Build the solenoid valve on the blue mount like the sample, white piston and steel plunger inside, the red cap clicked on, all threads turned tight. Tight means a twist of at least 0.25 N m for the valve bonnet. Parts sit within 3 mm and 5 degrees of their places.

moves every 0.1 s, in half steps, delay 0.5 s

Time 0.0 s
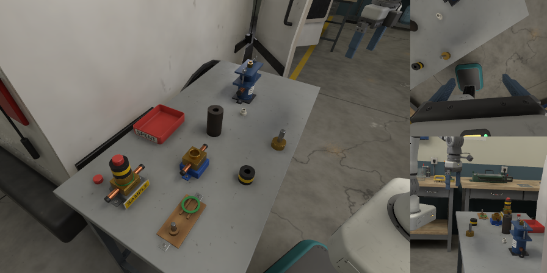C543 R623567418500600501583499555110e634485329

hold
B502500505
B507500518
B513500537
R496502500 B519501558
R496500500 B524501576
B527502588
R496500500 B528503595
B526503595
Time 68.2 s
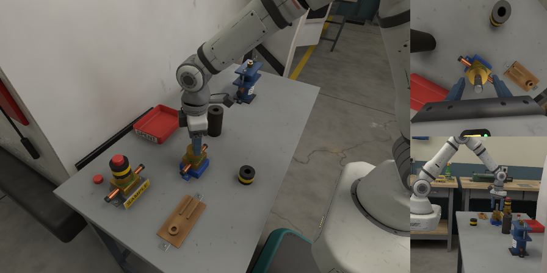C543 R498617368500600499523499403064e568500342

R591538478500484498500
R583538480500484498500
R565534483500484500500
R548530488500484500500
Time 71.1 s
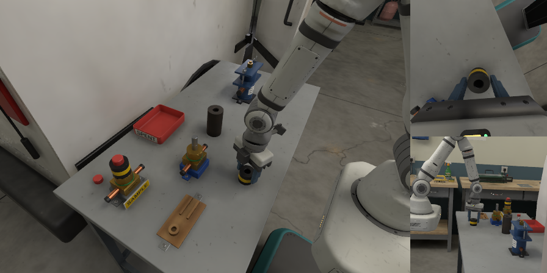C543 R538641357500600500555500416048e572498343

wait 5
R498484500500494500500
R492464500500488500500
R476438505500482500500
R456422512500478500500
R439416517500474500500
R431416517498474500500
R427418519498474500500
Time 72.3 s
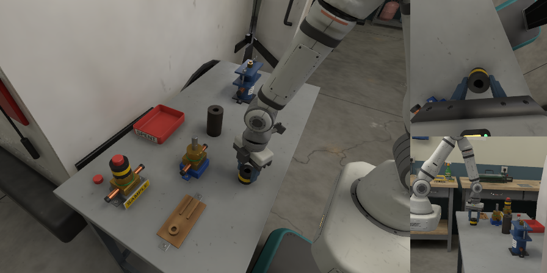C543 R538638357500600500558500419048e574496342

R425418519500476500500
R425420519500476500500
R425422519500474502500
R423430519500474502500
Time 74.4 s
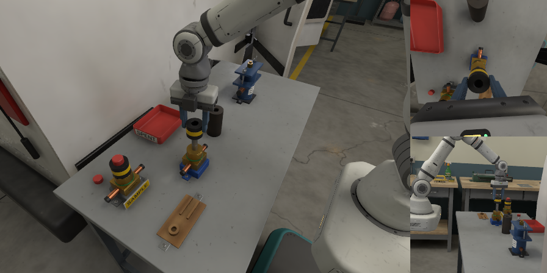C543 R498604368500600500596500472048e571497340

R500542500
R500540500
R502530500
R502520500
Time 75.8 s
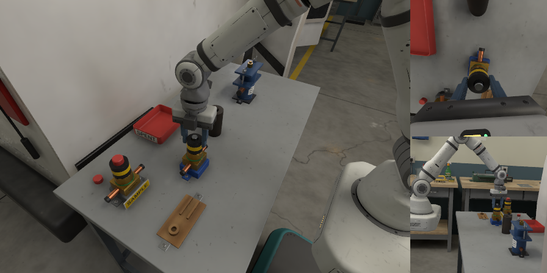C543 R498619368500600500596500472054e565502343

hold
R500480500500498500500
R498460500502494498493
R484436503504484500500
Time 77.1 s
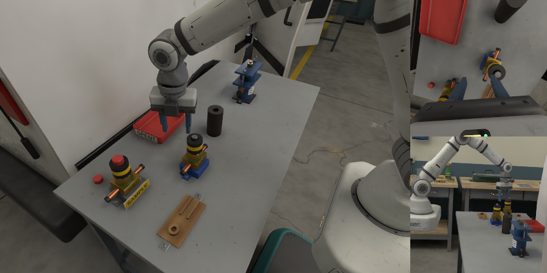C543 R476609369501600507600499501055e557508341

R399552468506468504500
R398554464506468504500
R404554460506470504500
R410550460506470506500
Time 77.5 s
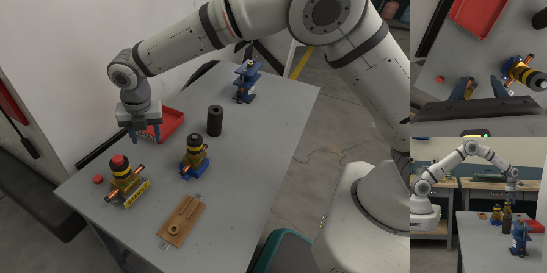C543 R457618366499599510598499520055e541524341

R426546463506468506500
R445542472506468506500
R465534482506468506500
R480524491504470506500
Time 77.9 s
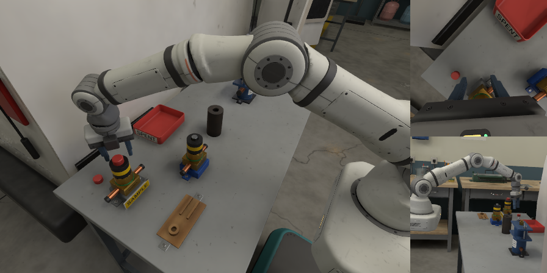C543 R437629360495599514591499541055e527546337

R492514496502478504500
R498508500502488502500
hold
R500500500
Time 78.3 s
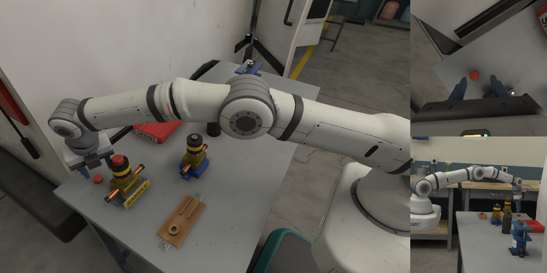C543 R424637354489598517580499560055e522563333

hold
hold
R498514502500500500489
R498528504
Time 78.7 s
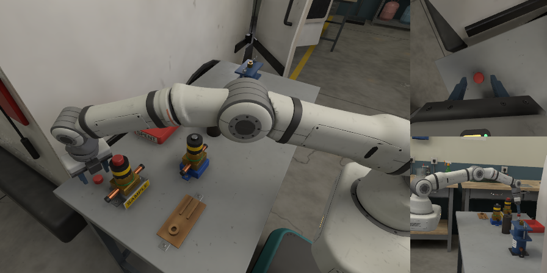C543 R423640353485597517573499569055e522563333

R498532504
R498520502
hold
hold
R502500500
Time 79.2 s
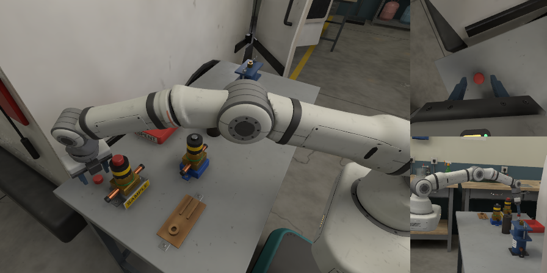C543 R423642354486597517573499568049e521565333

R502500500500500500478
hold
hold
hold
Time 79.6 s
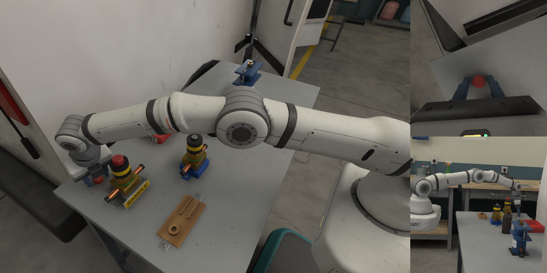C543 R423645354485597517573499568044e521567333

hold
hold
hold
R500498500500500500492
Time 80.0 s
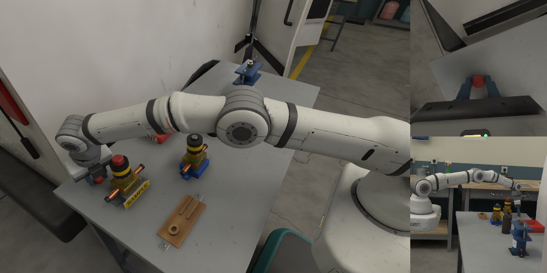C543 R423645354485597517573499568028e521567333

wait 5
R502482500500500500490
R506462504
R523438513
R545428524
R568426533
R584436536
R592446536
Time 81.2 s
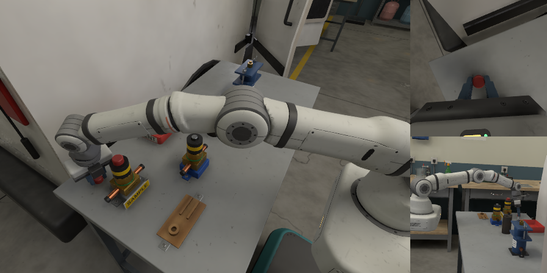C543 R423643354485597517573499568027e522564333

R598452536
R601456532
R603458527
R603458521
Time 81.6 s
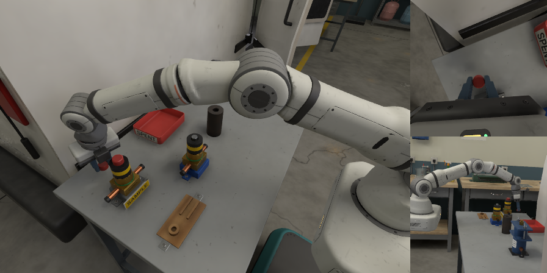C543 R433629359485597517573499569027e530539336

R603456517
R605456511
R604458507
R602460504
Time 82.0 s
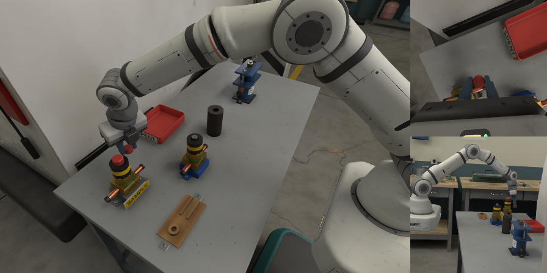C543 R453620366485597517573499569027e545519339

R596464502
R582476498
R564488495
R540500496
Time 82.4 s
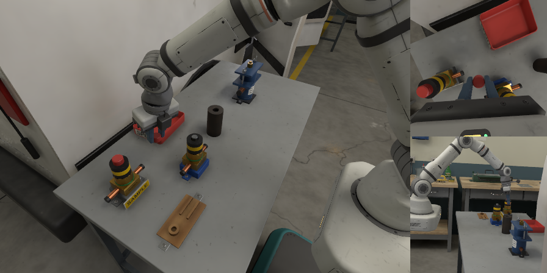C543 R475611369485597517573499569027e561503338

R522508499
R510510500
R504508500
hold
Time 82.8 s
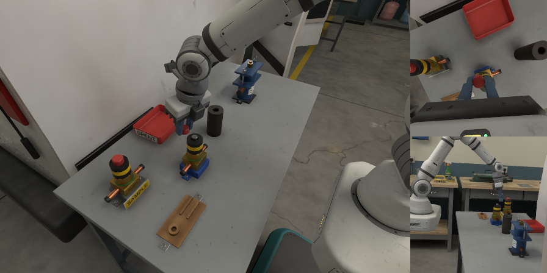C543 R493605368485597517573499569027e575495336

hold
hold
R500508500
R500518500
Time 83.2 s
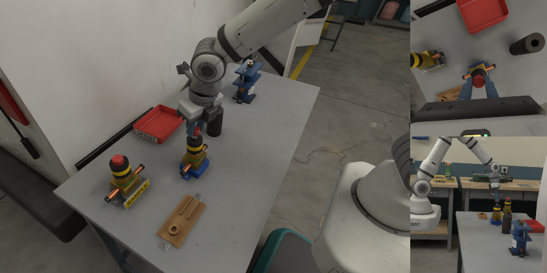C543 R498607368485597517573499569027e576494336

R500524500
R500524500
R500524500
R502528500
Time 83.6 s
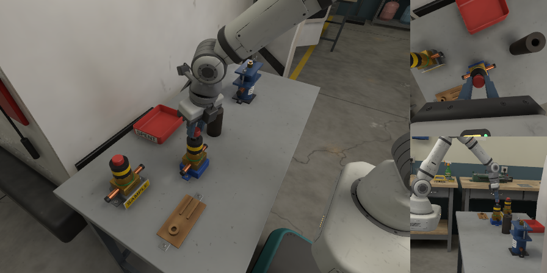C543 R498607368485597517573499569027e576494336

R502530500
R506530498
R506530498
hold
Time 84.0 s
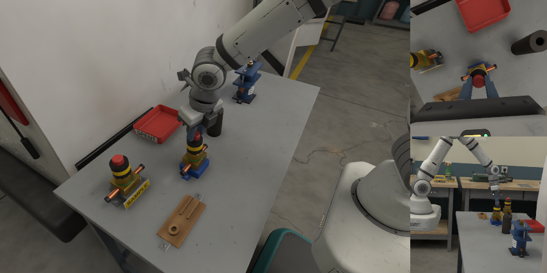C543 R497611368485597517573499569027e574495337

hold
R506522498
R506514498
R506506498
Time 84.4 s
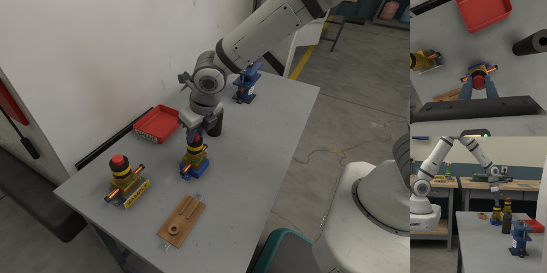C543 R497613369484597518573500569027e573496337

R506500498
R504496498
hold
hold
R504498498
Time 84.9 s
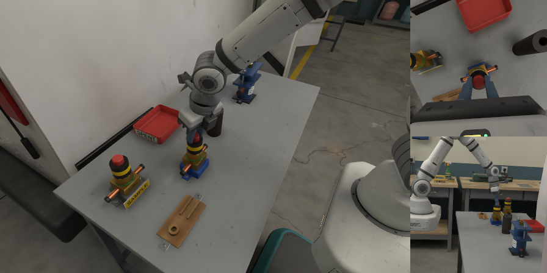C543 R497613368484597517573500569027e573496337

hold
hold
R504492498
R504488498
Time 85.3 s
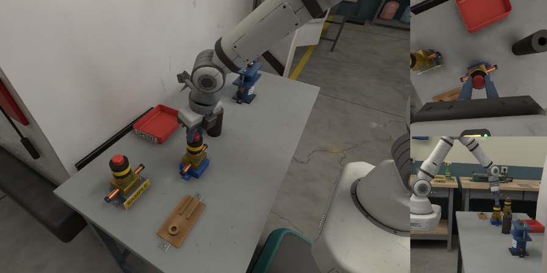C543 R497612369485597517573499569027e573496337

R504486498
R504490498
R504498498
R500508500
R500514500
R502514500
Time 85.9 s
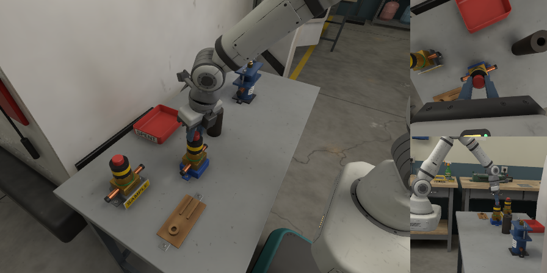C543 R497611368485597517573499569027e574495337

R502514498
R502514498498500498500
hold
hold
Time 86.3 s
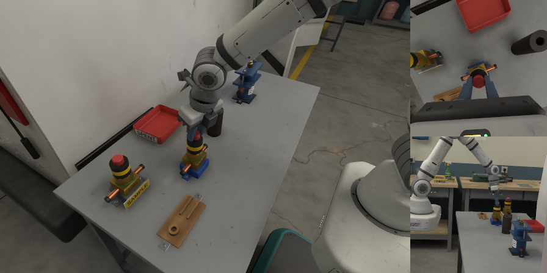C543 R497611368485597517573499569027e574495337

R502512498498500498511
hold
hold
hold
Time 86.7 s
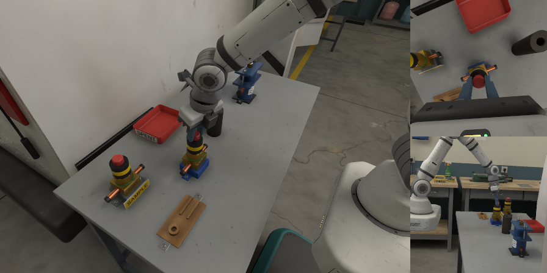C543 R497611368484597517573500569027e574495337

hold
hold
R500498500498500498500
R502486500492500490500
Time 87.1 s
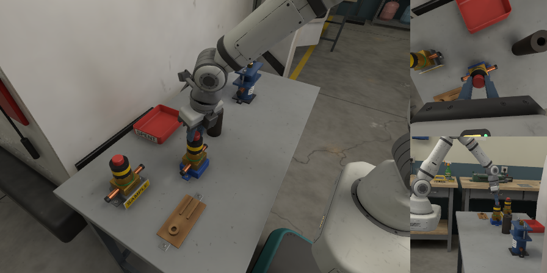C543 R498613368484597517573500569036e573496337

R504474498483500483500
R502474500479500479500
R498482502477500479500
R498490504485500487500
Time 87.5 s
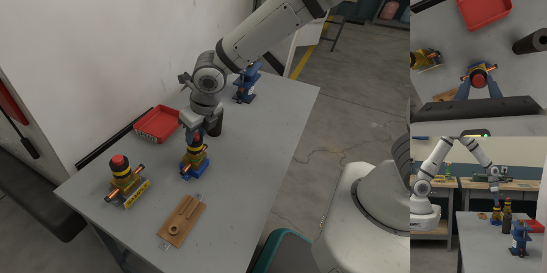C543 R498613368486598516573500569038e573496337

hold
hold
R500500498500500500462
hold
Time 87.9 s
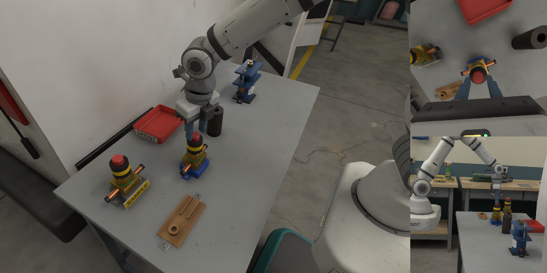C543 R498608368498600503573499569038e571498340

R500500500
hold
hold
hold
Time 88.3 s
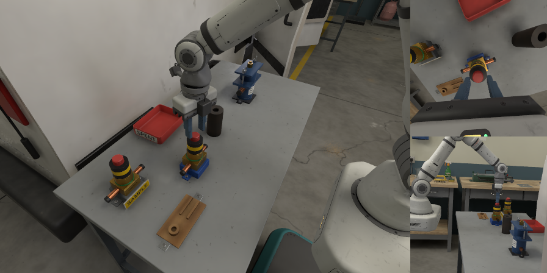C543 R498608368500600500572499569038e570498341

hold
hold
hold
R500504500
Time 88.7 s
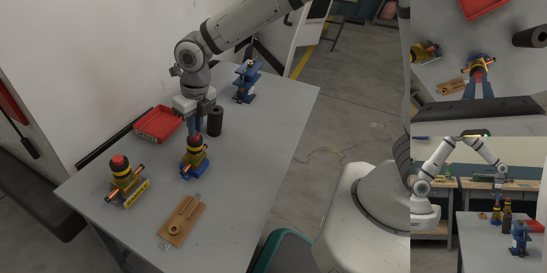C543 R498608368500600500572499569006e570498341

R500510500
R500516500
R500516500
R502518500
R502524500
